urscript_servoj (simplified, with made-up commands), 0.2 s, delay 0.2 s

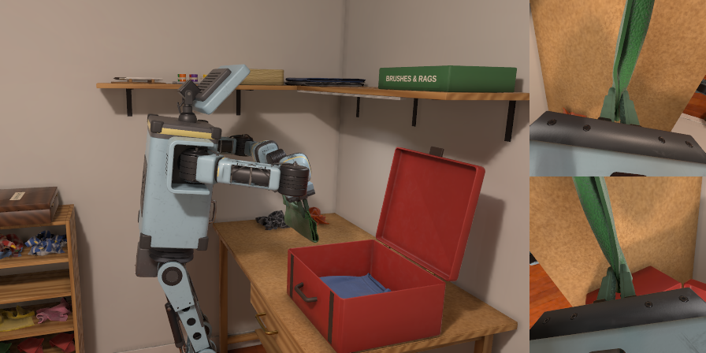R joints 92 33 -90 110 -112 85 -11, 459 -117 243, 30 0 -96, 96 -2 30, 9. L joints 92 26 -91 107 68 -85 -9, 455 73 239, 29 -1 -96, -96 1 -29, 10. Torso joints 518. Base. Camera -195 -1768 767, 27 94 -21, 96 -28 2
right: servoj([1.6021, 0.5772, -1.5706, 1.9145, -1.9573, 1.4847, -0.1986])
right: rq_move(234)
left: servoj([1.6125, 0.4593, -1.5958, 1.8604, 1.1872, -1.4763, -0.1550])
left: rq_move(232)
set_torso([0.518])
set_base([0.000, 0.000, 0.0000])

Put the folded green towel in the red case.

right: servoj([1.7142, 0.6253, -1.5242, 1.9382, -1.8577, 1.5457, -0.2396])
right: rq_move(244)
left: servoj([1.7162, 0.4111, -1.5399, 1.8312, 1.2754, -1.5453, -0.1519])
left: rq_move(242)
